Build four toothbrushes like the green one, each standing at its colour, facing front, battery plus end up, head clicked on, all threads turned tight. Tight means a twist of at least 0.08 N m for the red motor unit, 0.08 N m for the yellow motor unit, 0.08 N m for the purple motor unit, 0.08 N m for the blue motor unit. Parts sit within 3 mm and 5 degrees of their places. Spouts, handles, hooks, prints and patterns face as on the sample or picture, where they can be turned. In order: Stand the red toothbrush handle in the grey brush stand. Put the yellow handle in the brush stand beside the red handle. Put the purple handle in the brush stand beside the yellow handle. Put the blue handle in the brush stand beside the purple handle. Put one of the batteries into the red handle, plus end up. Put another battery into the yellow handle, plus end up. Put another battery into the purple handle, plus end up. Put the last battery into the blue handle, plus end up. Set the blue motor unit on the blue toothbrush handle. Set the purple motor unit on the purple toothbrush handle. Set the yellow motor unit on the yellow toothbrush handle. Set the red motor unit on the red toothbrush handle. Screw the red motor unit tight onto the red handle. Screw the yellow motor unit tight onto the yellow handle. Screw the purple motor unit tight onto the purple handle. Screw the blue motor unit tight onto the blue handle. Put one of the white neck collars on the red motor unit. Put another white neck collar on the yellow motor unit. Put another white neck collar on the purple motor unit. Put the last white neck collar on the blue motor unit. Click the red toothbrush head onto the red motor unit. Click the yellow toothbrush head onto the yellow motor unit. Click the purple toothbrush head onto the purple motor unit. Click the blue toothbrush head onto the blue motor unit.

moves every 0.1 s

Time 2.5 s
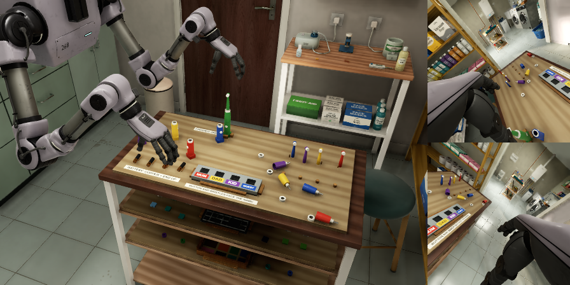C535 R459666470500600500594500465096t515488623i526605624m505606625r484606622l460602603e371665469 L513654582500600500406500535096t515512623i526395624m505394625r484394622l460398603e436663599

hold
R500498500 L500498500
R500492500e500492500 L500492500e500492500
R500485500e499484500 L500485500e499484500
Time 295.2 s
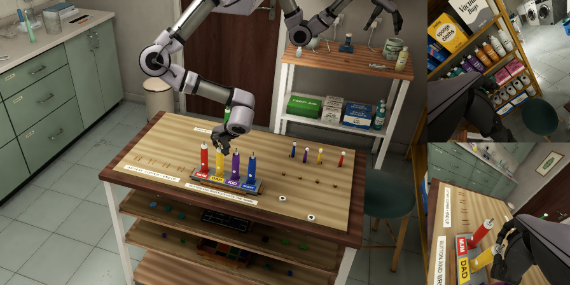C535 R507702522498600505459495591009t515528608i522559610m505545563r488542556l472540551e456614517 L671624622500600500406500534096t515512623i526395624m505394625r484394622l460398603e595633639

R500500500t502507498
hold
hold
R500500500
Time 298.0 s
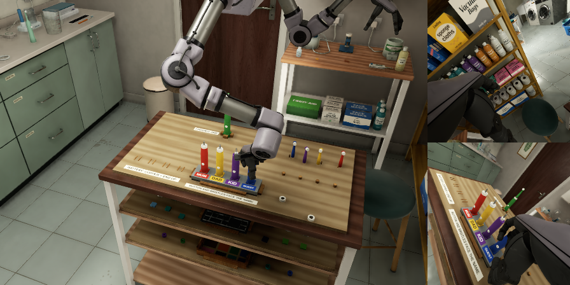C535 R532703489499600504485496599021t516521608i523571610m505543574r489540566l473538559e475614494 L671624622500600500406500534096t515512623i526395624m505394625r484394622l460398603e595633639

R548527491498509500500
R547528499498509500500
R546529504498509500500
R545532508498509500500
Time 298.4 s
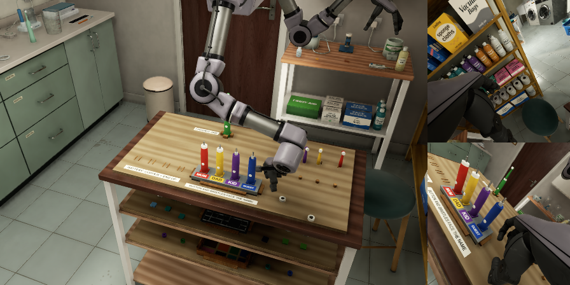C535 R551714489499600503498497600021t516521608i523571610m505543574r489540566l473538559e495631505 L671624622500600500406500534096t515512623i526395624m505394625r484394622l460398603e595633639

R540533509498509500500
R531533508498508500500
R521530506498506500500
R510521503499504500500
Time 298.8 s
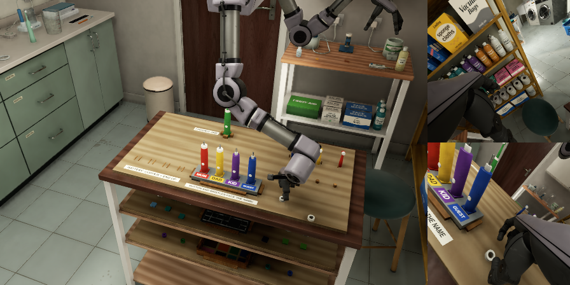C535 R563727492499600501508499600021t516521608i523571610m505543574r489540566l473538559e513637512 L671624622500600500406500534096t515512623i526395624m505394625r484394622l460398603e595633639

R504510501
R500503499499501499500
hold
hold
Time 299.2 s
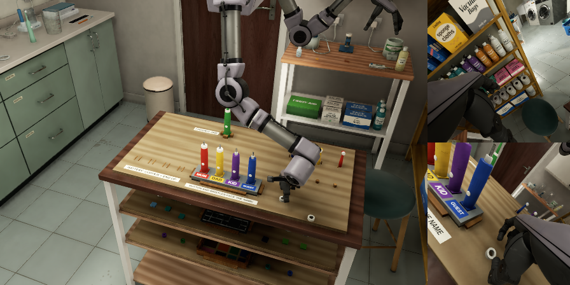C535 R563729492500600500510500600021t516521608i523571610m505543574r489540566l473538559e515638512 L671624622500600500406500534096t515512623i526395624m505394625r484394622l460398603e595633639

R500500500
R500502500
R499507500
R499512500t500502500i500498500
R500513500t500505500i500495500
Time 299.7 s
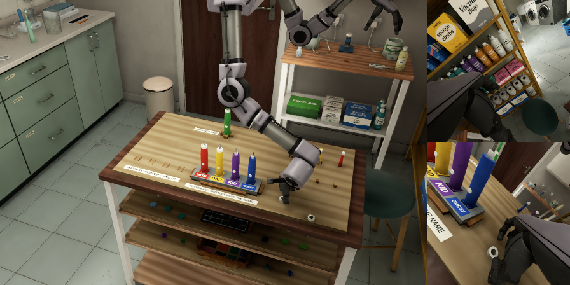C535 R563732492500600500510500600021t516522608i523571610m505543574r489540566l473538559e518638512 L671624622500600500406500534096t515512623i526395624m505394625r484394622l460398603e595633639

R500512500t500509500i499491500
R500509500499500501500t500510500i499490500
R500506500
R500504500t500497500i500500499
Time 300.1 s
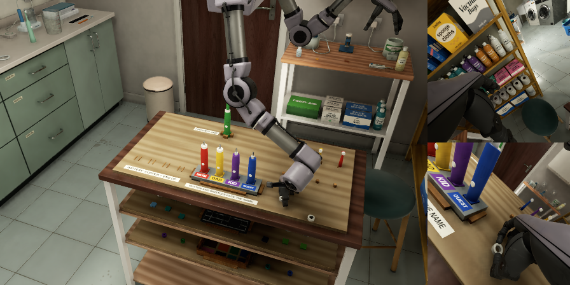C535 R563735492499600500510500600008t515530608i522562610m505543574r489540566l473538559e522638513 L671624622500600500406500534096t515512623i526395624m505394625r484394622l460398603e595633639

R500503501i500497497m500500499r500500499l500500499
Rt501500499i500493497m500500497r500500497l500500497
Rt501504498i500494498
Rt501502499i500499500m500500497r500500497l500500498
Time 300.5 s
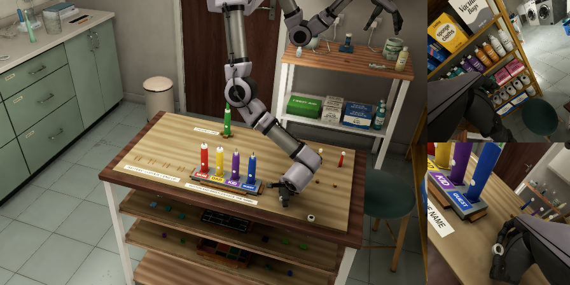C535 R563736492499600500510500600010t516527608i522560608m505543572r489540563l473538557e523638513 L671624622500600500406500534096t515512623i526395624m505394625r484394622l460398603e595633639

Rt500504499i499496500m500500497r500500497l500500498
Rt500504499m500500497l500500498
Rt500505499i499495499m500500497r500500497l500500498
R500501500t501506498i500494498m500500497l500501498
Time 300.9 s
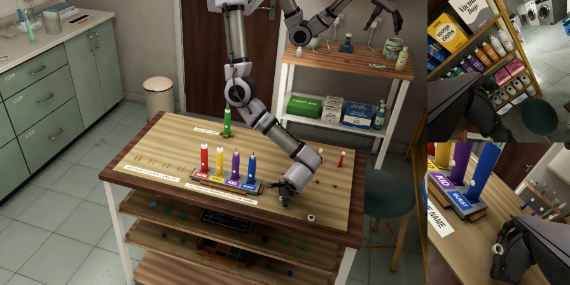C535 R563736492499600500510500600009t515528608i522560610m505544568r489540560l473538555e522638513 L671624622500600500406500534096t515512623i526395624m505394625r484394622l460398603e595633639

Ri500493497m500500497r500501497l500501498
Rt501507498m500500497l500501498
R500498500t501508497i499491496m500500497l500501498
R500488500m500501498r500501499
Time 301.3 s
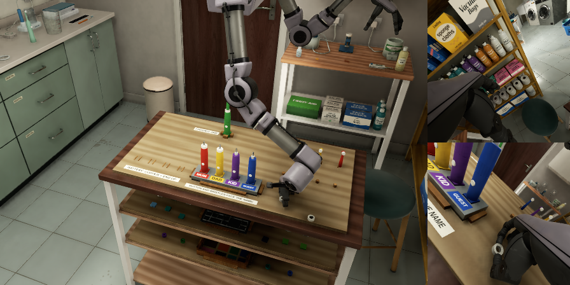C535 R563736492499600500510500600009t515528608i522560610m505544564r488541557l473539552e522638513 L671624622500600500406500534096t515512623i526395624m505394625r484394622l460398603e595633639

R499476503500499500500l500501499
R497466514500498500500m500501499r500502499
R494462527499497499500
R491463538499496499500
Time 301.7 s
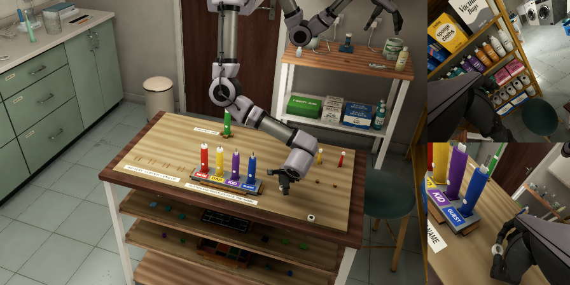C535 R562723497500600499507501600010t515528608i522560610m505545563r488543556l472540551e507639515 L671624622500600500406500534096t515512623i526395624m505394625r484394622l460398603e595633639

R488465542499495500500
R486467541500495500500
R480467538500495500500
R472467533500495500500
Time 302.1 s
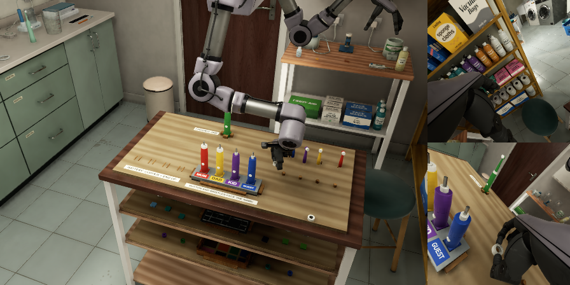C535 R556709513501600497500503600010t515528608i522560610m505545563r488543556l472540551e491638524 L671624622500600500406500534096t515512623i526395624m505394625r484394622l460398603e595633639

R467468526500495500500
R460470516501494500500
R455473506502494501500
R451477496502494501500
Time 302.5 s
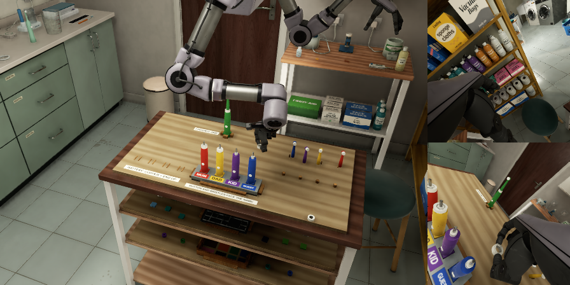C535 R541697521501600497492503600010t515528608i522560610m505545563r488543556l472540551e472629521 L671624622500600500406500534096t515512623i526395624m505394625r484394622l460398603e595633639

R451481491502493501500
R458491489502494500500
R466499489503495500500
R480504493
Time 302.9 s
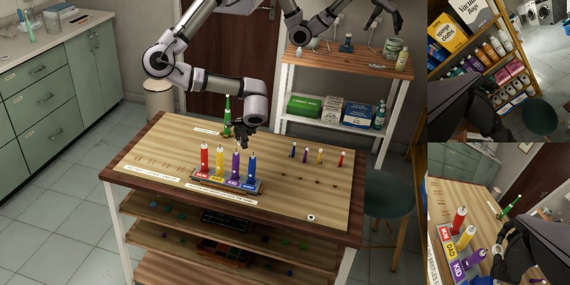C535 R524692517500600499484501599010t515528608i522560610m505545563r488543556l472540551e460608502 L671624622500600500406500534096t515512623i526395624m505394625r484394622l460398603e595633639

R491504496
R498503499
R500501500500499500500
hold
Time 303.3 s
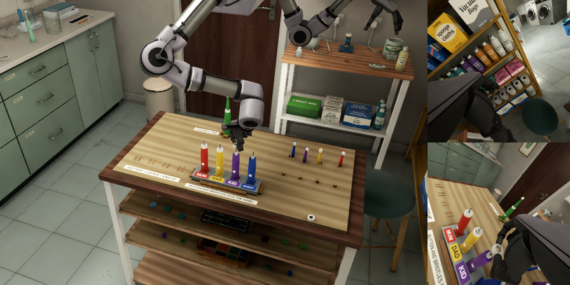C535 R521693516500600500483500599010t515528608i522560610m505545563r488543556l472540551e459606501 L671624622500600500406500534096t515512623i526395624m505394625r484394622l460398603e595633639

hold
hold
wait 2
R500501499501500500500
R500503498504500501500
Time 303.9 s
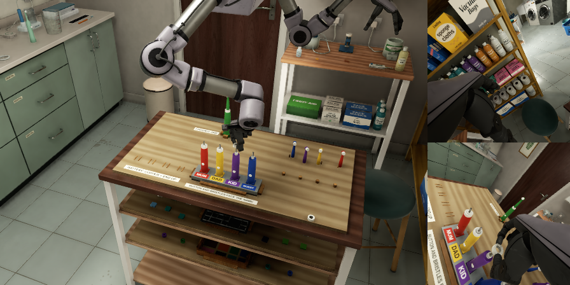C535 R521694516500600501483499598010t515528608i522560610m505545563r488543556l472540551e460606501 L671624622500600500406500534096t515512623i526395624m505394625r484394622l460398603e595633639

R501505498506500501500
R501506499
R501506500
R500506500
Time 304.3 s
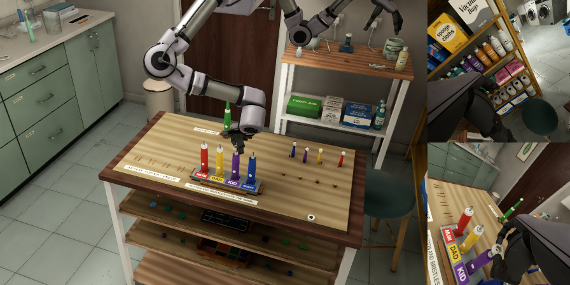C535 R521696516500600506483494598010t515528608i522560610m505545563r488543556l472540551e461609501 L671624622500600500406500534096t515512623i526395624m505394625r484394622l460398603e595633639

R500506500
R500506500
R500506500
R500506500
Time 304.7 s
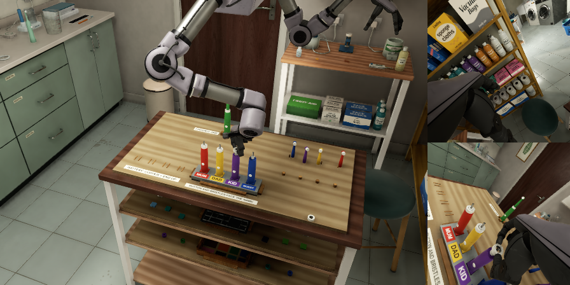C535 R521698516500600506483494598010t515528608i522560610m505545563r488543556l472540551e462611504 L671624622500600500406500534096t515512623i526395624m505394625r484394622l460398603e595633639

R500506500
R500506500
R500506500
R500506499
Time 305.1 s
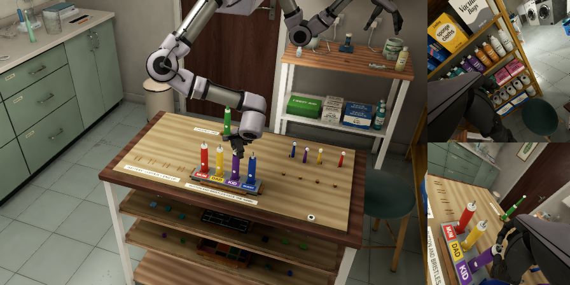C535 R521701516500600506483494598010t515528608i522560610m505545563r488543556l472540551e463614507 L671624622500600500406500534096t515512623i526395624m505394625r484394622l460398603e595633639

R500506500
R500505500
hold
R500500500
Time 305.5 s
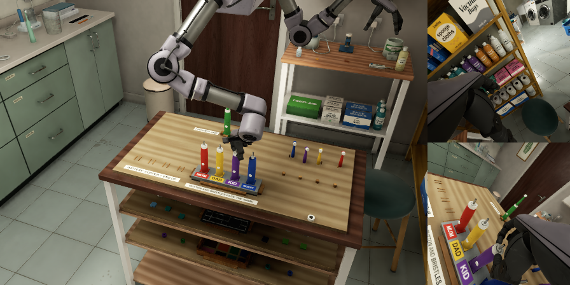C535 R521702516499600506483494598009t515528608i522560610m505545563r488543556l472540551e463616509 L671624622500600500406500534096t515512623i526395624m505394625r484394622l460398603e595633639

hold
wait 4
Rt502508498
R500500500t501504499i500496498
R500499500t500500499i500500501
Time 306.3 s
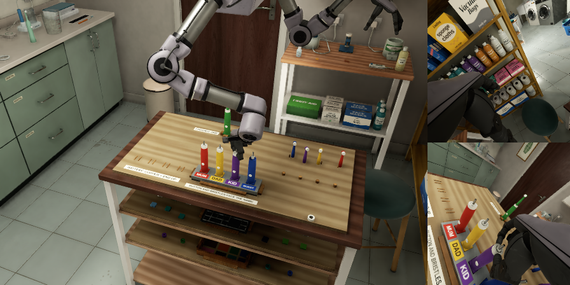C535 R521702516500600506483494598010t515528608i522560610m505545563r488543556l472540551e463615508 L671624622500600500406500534096t515512623i526395624m505394625r484394622l460398603e595633639

Rt500499500i500501500
hold
Rt500499500i500501499
Rt500498500i500501500
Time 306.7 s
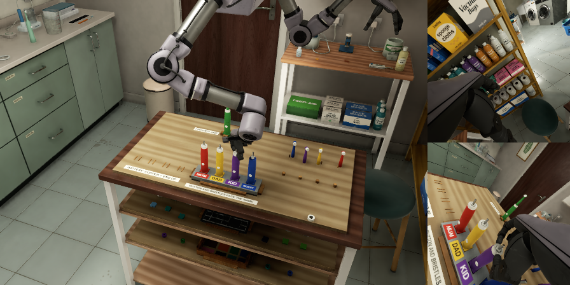C535 R521702516500600506483494598012t515527608i522562610m505545563r488543556l472540551e463615508 L671624622500600500406500534096t515512623i526395624m505394625r484394622l460398603e595633639

Rt500494500i501506500m500500501r500500501l500500501
Rt500492501i501510500m500499505r500499505l500499504
Rt500496500i501508499m500499506l501498505
Rt501500500m500500506r500499505l501498506
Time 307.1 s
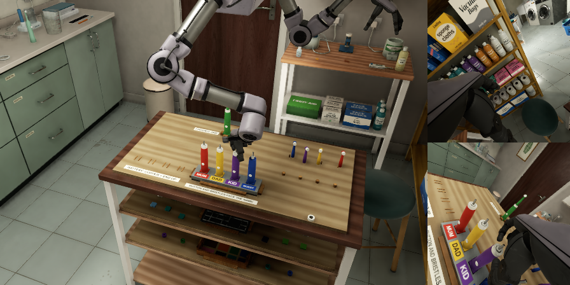C535 R521702516500600506483494598023t515519609i523570610m505544567r488542560l473539555e463615508 L671624622500600500406500534096t515512623i526395624m505394625r484394622l460398603e595633639

R500497500t500502500m500500506r500499505
R500485499m500500505r500499504l500500503
R501471498500502500500t500501500r500499503
R508468492500508501500m500500502r500499502
